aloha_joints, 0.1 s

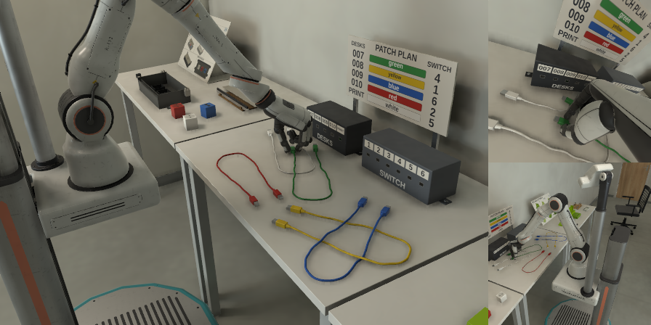R joints 0 23 121 -98 13 120, 651 -12 22, 7 12 -99, 87 -49 0, 2, tips 22 48 177, 25 81 179, 7 62 106, -14 57 94, -30 56 85. Torso joints 488. Base. Camera -31 -1128 663, 36 81 -47, 89 -44 -7
[-0.005, 0.405, 2.118, -1.708, 0.230, 2.092, 0.02, 0.022, 0.048, 0.177, 0.025, 0.081, 0.179, 0.007, 0.062, 0.106, -0.014, 0.057, 0.094, -0.030, 0.056, 0.085, 0.488, 0.000, 0.000, 0.000]

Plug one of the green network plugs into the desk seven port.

[-0.007, 0.409, 2.118, -1.750, 0.235, 2.131, 0.00, 0.023, 0.062, 0.172, 0.026, 0.068, 0.174, 0.007, 0.062, 0.103, -0.014, 0.057, 0.091, -0.030, 0.056, 0.083, 0.488, 0.000, 0.000, 0.000]
